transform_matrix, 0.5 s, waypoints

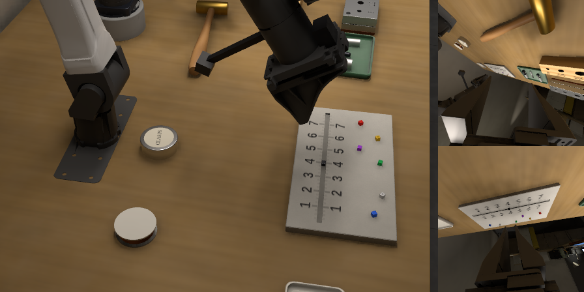R 362 -313 97, 53 0 -85, 0 100 0, 16. L 211 48 123, 38 -67 -64, 67 67 -31, 75. Camera 376 -957 624, -14 72 -68, 98 18 -1
right matrix: -0.848 0.000 0.530 0.362 0.002 1.000 0.004 -0.313 -0.530 0.004 -0.848 0.097; gripper: 0.016
left matrix: -0.635 0.673 0.379 0.211 0.310 0.672 -0.672 0.048 -0.708 -0.309 -0.635 0.123; gripper: 0.075

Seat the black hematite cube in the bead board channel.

right matrix: -0.851 0.000 0.525 0.357 0.001 1.000 0.002 -0.312 -0.525 0.003 -0.851 0.100
